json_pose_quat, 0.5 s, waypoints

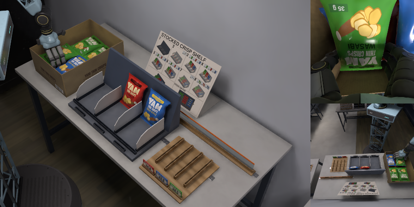R 258 515 72, 0 -3 -100, 43 -90 3, 125, tips 0 -74 176, 30 74 178, 0 74 178, -30 73 178. Base. Camera 553 -1256 1472, 11 69 -72, 99 -16 0
{"arm": {"position": [0.258, 0.515, 0.072], "rotation": [0.014, 0.975, 0.222, -0.004], "gripper": 0.125, "thumb": [0.000, -0.074, 0.176], "index": [0.030, 0.074, 0.178], "middle": [0.000, 0.074, 0.178], "ring": [-0.030, 0.073, 0.178]}, "base": [0.000, 0.000, 0.000]}

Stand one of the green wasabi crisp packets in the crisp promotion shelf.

{"arm": {"position": [0.260, 0.511, 0.072], "rotation": [0.014, 0.975, 0.222, -0.003], "gripper": 0.114, "thumb": [0.000, -0.071, 0.176], "index": [0.030, 0.066, 0.178], "middle": [0.000, 0.067, 0.178], "ring": [-0.030, 0.066, 0.178]}}
